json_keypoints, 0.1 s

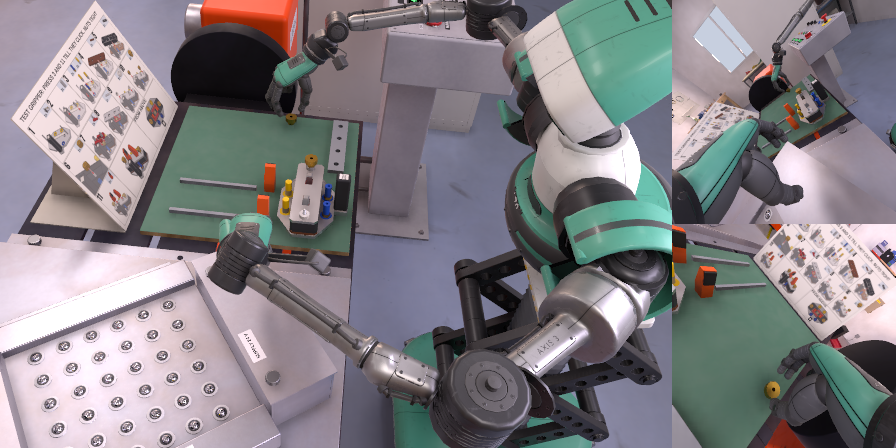R 549 -456 56, 0 0 -100, 95 30 0, 37, tips 15 21 124, 24 73 125, 7 72 125, -10 41 66, -21 39 60. L 560 117 178, 1 -21 -98, -4 98 -21, 67, tips 15 -6 125, 24 -88 126, 6 -88 125, -10 -40 66, -21 -39 59. Base. Camera 480 752 951, -4 -68 -73, -100 -2 7
{"right": {"points": [549.4, -455.6, 176.0, 522.1, -464.1, 56.1, 576.2, -447.2, 56.0], "thumb": [14.6, 20.7, 124.0], "index": [23.7, 72.7, 125.3], "middle": [6.6, 72.2, 125.4], "ring": [-9.7, 40.6, 65.6], "little": [-21.0, 39.3, 59.6]}, "left": {"points": [558.9, 141.8, 295.7, 558.5, 159.2, 169.2, 562.3, 74.0, 187.5], "thumb": [15.2, -5.7, 124.6], "index": [23.9, -88.2, 125.6], "middle": [5.9, -87.6, 125.3], "ring": [-9.6, -40.3, 65.7], "little": [-21.3, -38.7, 59.5]}, "base": [0.0, 0.0, 0.000]}

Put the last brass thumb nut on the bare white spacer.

{"right": {"points": [549.7, -455.7, 163.6, 522.2, -464.1, 43.7, 576.5, -447.2, 43.5], "thumb": [14.4, 20.2, 124.0], "index": [23.8, 73.2, 125.4], "ring": [-9.7, 40.6, 65.7], "little": [-21.6, 39.2, 59.0]}, "left": {"points": [558.9, 141.7, 295.6, 558.5, 159.4, 169.1, 562.3, 73.8, 187.5], "thumb": [15.3, -5.8, 124.6], "index": [23.8, -88.4, 125.6], "middle": [5.9, -87.8, 125.3], "ring": [-9.7, -40.4, 65.4], "little": [-20.9, -38.7, 58.9]}}
